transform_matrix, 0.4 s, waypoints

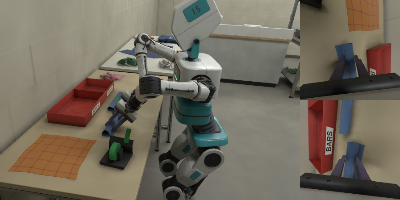R 478 -40 32, 63 -13 -77, -75 16 -64, 36. L 506 96 31, 63 -13 -76, 75 -16 65, 36. Base. Camera 386 1333 770, -7 -91 -42, -100 5 5
right matrix: -0.203 -0.750 0.629 0.478 -0.979 0.156 -0.129 -0.040 -0.002 -0.642 -0.767 0.032; gripper: 0.036
left matrix: 0.205 0.747 0.632 0.506 0.979 -0.156 -0.133 0.096 -0.001 0.646 -0.764 0.031; gripper: 0.036
base: 0.000 0.000 0.000

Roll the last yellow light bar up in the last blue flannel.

right matrix: -0.203 -0.797 0.569 0.473 -0.979 0.164 -0.119 -0.040 0.002 -0.581 -0.814 0.033; gripper: 0.046
left matrix: 0.206 0.796 0.569 0.502 0.979 -0.168 -0.118 0.097 0.002 0.581 -0.814 0.033; gripper: 0.041
